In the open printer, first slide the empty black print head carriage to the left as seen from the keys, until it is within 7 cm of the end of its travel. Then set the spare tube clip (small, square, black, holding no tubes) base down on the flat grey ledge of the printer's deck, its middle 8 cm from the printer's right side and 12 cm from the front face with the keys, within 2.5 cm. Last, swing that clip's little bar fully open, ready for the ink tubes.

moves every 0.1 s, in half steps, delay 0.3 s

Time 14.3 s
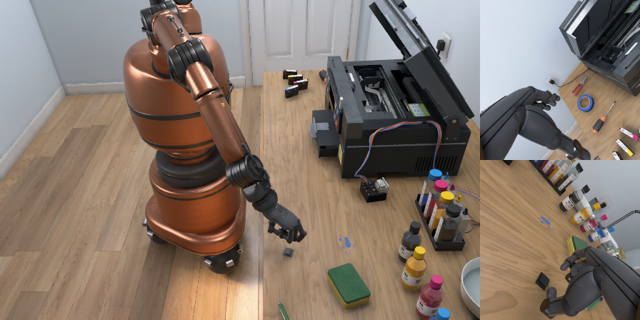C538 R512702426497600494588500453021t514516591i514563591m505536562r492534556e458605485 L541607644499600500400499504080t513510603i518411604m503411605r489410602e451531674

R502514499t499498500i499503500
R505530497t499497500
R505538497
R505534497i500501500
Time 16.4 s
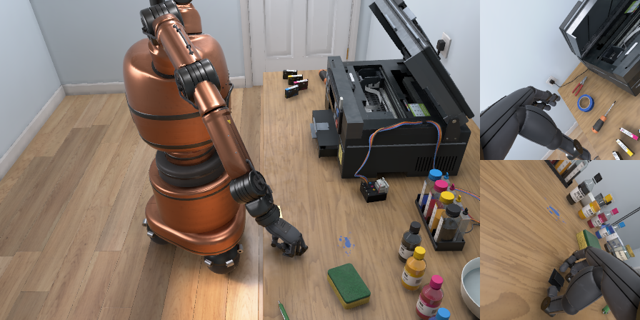C538 R513713424497600494588500453017t514518591i514559592m505536562r492534556e461619487 L541607644499600500400499504080t513510603i518411604m503411605r489410602e451531674

Rt500504500i500495500
Rt500504500i500495500
Rt500504500i500495500
Rt500504500
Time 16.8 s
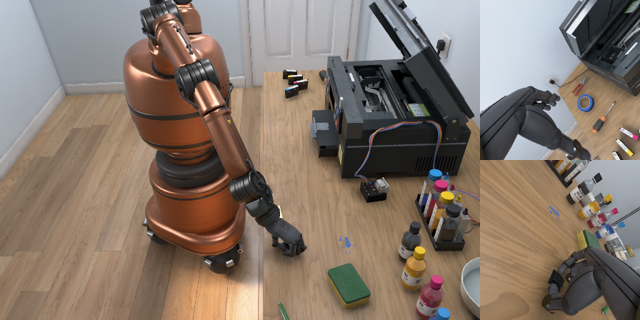C538 R513713424497600494588500453011t515521591i515553592m505536562r492534556e461619487 L541607644499600500400499504080t513510603i518411604m503411605r489410602e451531674

Rt500500499i500499499
Rt500501498i501498498m500500499r500500499
Rm500500498r500500497
Rt500503499i500497499m500500497
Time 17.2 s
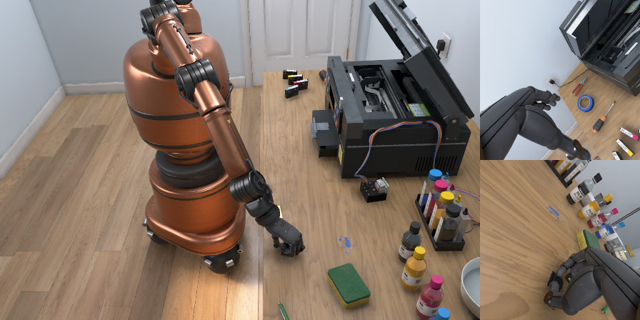C538 R513713424497600494588500453005t514525591i515549592m505536562r492534556e461619487 L541607644499600500400499504080t513510603i518411604m503411605r489410602e451531674

Ri500497499
Rt500503499i500497499m500500497r500500498
Rr500500498
Rt500503499i500497499m500500497r500500498
Rr500500498
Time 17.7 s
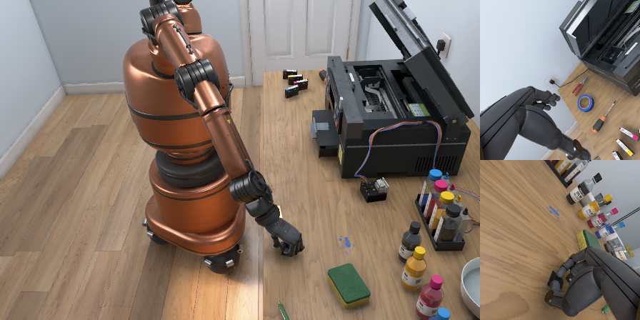C538 R513713424497600494588500453003t514526590i516546590m505536559r492534553e461619487 L541607644499600500400499504080t513510603i518411604m503411605r489410602e451531674

Rm500500498r500500498
R502498499m500501498
R502494499
R502488499r500501499
R502484499
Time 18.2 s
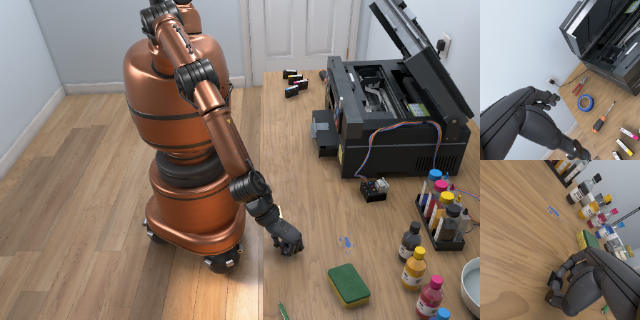C538 R513713424497600494588500453003t514526590i516546591m505536555r492534550e460619487 L541607644499600500400499504080t513510603i518411604m503411605r489410602e451531674

R502476499t501505498i501495498r500501499
R499472503
R498464501
R497458499
